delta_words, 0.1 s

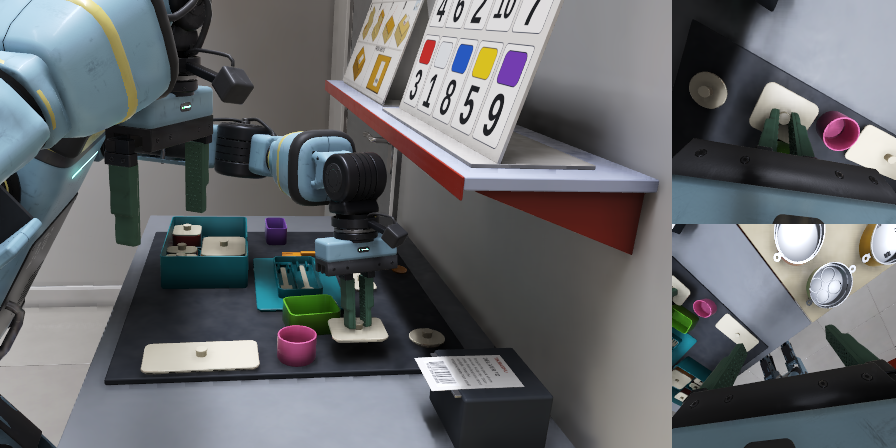R -157 190 605, -1 100 0, -30 -1 -95, 110. L 53 417 864, 8 98 -17, -91 0 -41, 15. Base. Camera 1330, 2 30 95, 100 -5 0

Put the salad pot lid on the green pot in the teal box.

R right 0 L left 13 up 23 away 14 ccw 1 close 15 B500500500
